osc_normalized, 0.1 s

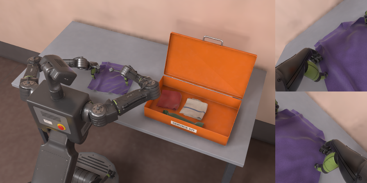R 559 -135 16, 0 4 -100, 99 17 1, 45, tips 15 17 125, 21 76 125, 4 77 125, -12 77 122, -27 79 109. L 529 102 16, 2 -6 -100, -100 -9 -1, 45, tips 16 -17 125, 21 -77 125, 4 -77 125, -12 -78 122, -28 -79 109. Base. Camera -785 -818 1562, 61 28 -74, 39 -92 -2

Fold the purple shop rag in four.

[0.000, 0.000, 0.000, 0.000, 0.000, 0.000, 0.04, 0.000, 0.000, 0.000, 0.000, 0.000, 0.000, 0.000, 0.000, 0.000, 0.000, 0.000, 0.000, 0.000, 0.000, 0.000, 0.001, 0.009, 0.000, 0.000, 0.000, 0.000, 0.06, 0.000, 0.000, 0.000, 0.000, 0.000, 0.000, 0.000, 0.000, 0.000, 0.000, 0.000, 0.000, 0.000, 0.000, 0.000, 0.000, 0.000, 0.000]
